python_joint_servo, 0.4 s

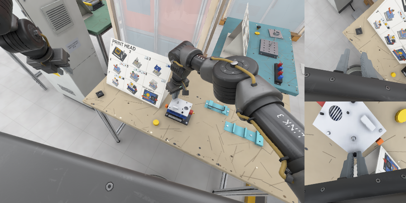R joints 81 -16 -113 33 -71 12 99, 603 9 962, 0 0 -100, -69 73 0, 9. L joints 139 68 -132 133 -79 -8 -8, 437 464 1195, 36 15 -92, 39 -92 0, 27. Torso joints 893. Base. Head 14 55. Camera 120 18 1578, 55 14 -82, 25 -97 0
right.servo_j([1.417, -0.281, -1.971, 0.576, -1.246, 0.207, 1.733])
right.gripper.move(0.009)
left.servo_j([2.419, 1.191, -2.312, 2.315, -1.374, -0.142, -0.133])
left.gripper.move(0.027)
torso.move(0.893)
base.move(0.000, 0.000, 0.000)
head.move(0.251, 0.961)

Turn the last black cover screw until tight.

right.servo_j([1.404, -0.289, -1.950, 0.541, -1.259, 0.192, 2.513])
right.gripper.move(0.000)
left.servo_j([2.417, 1.193, -2.313, 2.313, -1.372, -0.145, -0.137])
